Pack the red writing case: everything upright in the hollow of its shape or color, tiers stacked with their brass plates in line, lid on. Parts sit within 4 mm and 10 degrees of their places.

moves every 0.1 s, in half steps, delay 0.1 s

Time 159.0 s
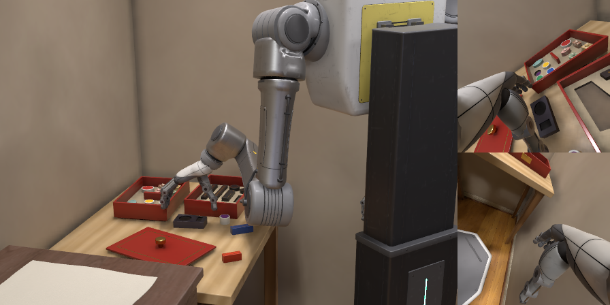C517 R614692695511599492423513563104t509490633i525612635m507613635r489613631e689613629 L469669669498600500599502485104t508519628i524378630m506390631r489384627e520635582

Lt501492505i496510505m499564467r499569476
Lt501491504m501552455r500564450
Lt501495502i497507503r503535449
Li497507502
Lt500501500i496508502m501502493
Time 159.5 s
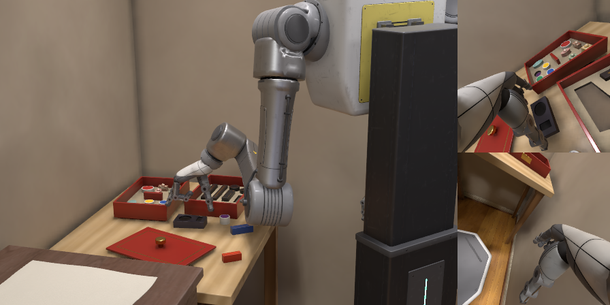C517 R614692695511599492423513563104t509490633i525612635m507613635r489613631e689613629 L469669669497600500599503485075t509509633i521383633m506452586r489457575e520635582

Li496507502m500501494r500500497
L502510496t501494501i496507502
L502516494t501493501i497507502m500500498
L502530494499498493500
L500550494499498491500t501496500
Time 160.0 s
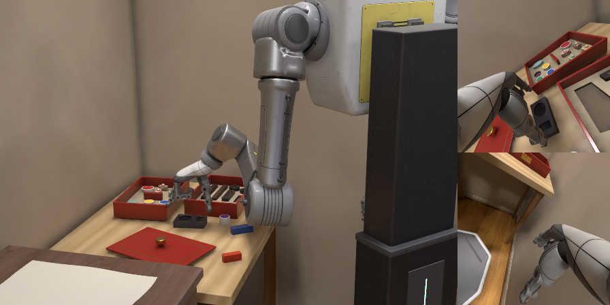C517 R614692695511599492423513563104t509490633i525612635m507613635r489613631e689613629 L469669670496600502599505484069t510504634i518385633m507453580r489457572e520635582

L499562493t501496500
L495566491
L490564492t501496500
Lt501496500i501509504
Lt501496500i501510504
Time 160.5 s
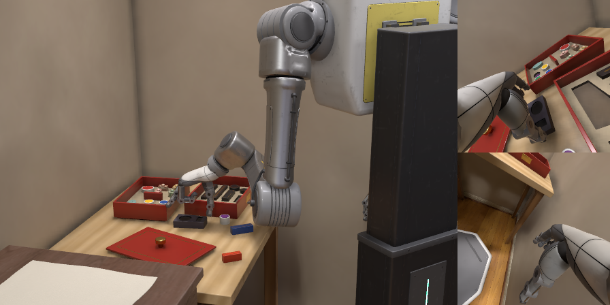C517 R615693695510599492423513563104t509490633i525612635m507613635r489613631e688613629 L471672670487599505598513484066t511497634i515376629m507453580r489457572e523634579

Lt501495500
Lt501493500
Lt502491500
Lt502490500
Lt499507500i502523508
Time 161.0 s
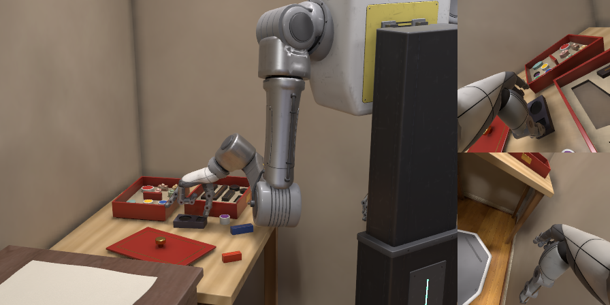C517 R615693695510599492423513563104t509490633i525612635m507613635r489613631e688613629 L470673670487599505598514484057t512487634i515375628m507453580r489457572e523635579

L487540490t498514500i502529507
L487532490t497517500i502529508
L489516491t498513500i502529509e482502516
L490502492t498511499i501528509e482502518
L494496493i500528508
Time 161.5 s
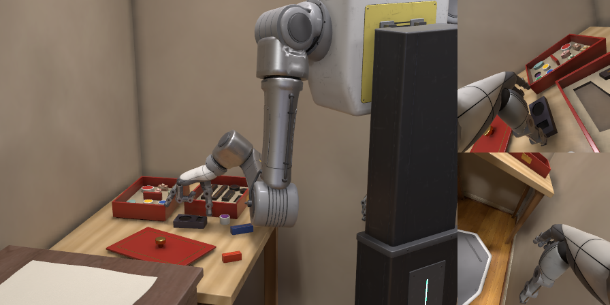C517 R614693695511599492423513563104t509490633i525612635m507613635r489613631e688613629 L469670669491600503598510484074t509507634i518381632m507453580r489457572e521635580

L500496496i499527507
Li499526506
Li499500500
L501498498i499485497
Li499482496
